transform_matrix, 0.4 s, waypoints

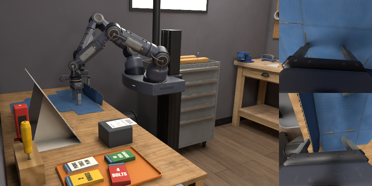R 484 -171 51, 5 0 -100, 100 0 5, 110. L 559 15 15, 1 0 -100, -2 -100 0, 110. Base. Camera 974 1578 494, -47 -84 -26, -88 48 1
right matrix: 0.001 0.999 0.050 0.484 1.000 -0.001 0.000 -0.171 0.000 0.050 -0.999 0.051; gripper: 0.110
left matrix: 1.000 -0.017 0.006 0.559 -0.017 -1.000 0.002 0.015 0.006 -0.002 -1.000 0.015; gripper: 0.110
base: 0.000 0.000 0.000

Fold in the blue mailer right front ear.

right matrix: 0.007 0.999 0.049 0.517 1.000 -0.006 -0.003 -0.219 -0.003 0.049 -0.999 0.023
left matrix: 1.000 -0.002 0.002 0.557 -0.002 -0.999 0.035 0.016 0.002 -0.035 -0.999 0.001
